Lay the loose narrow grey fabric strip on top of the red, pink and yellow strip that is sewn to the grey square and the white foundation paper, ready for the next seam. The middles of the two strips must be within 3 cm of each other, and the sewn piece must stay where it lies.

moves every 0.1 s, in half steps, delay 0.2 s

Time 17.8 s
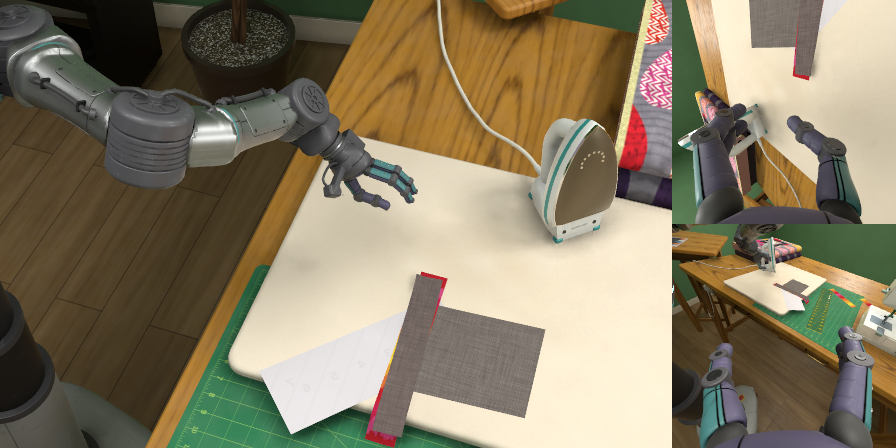C550 R375691386591535522531479407083t500450596i508549597m492549597e283665385 L516728448567571477433571523033t500508596i508464597m492464597e451674423

hold
hold
hold
hold
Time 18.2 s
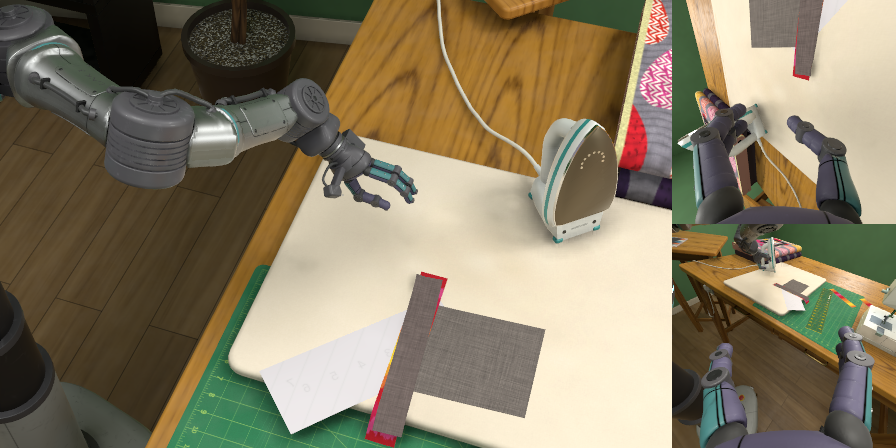C550 R375691386591535522531479407083t500450596i508549597m492549597e283665385 L516728448567571477433571523033t500508596i508464597m492464597e451674423

hold
hold
hold
hold
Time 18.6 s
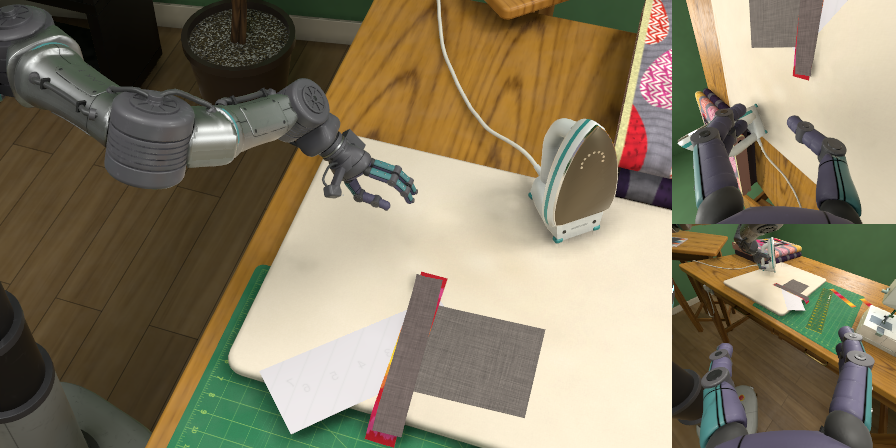C550 R375691386591535522531479407083t500450596i508549597m492549597e283665385 L516728448567571477433571523033t500508596i508464597m492464597e451674423

done
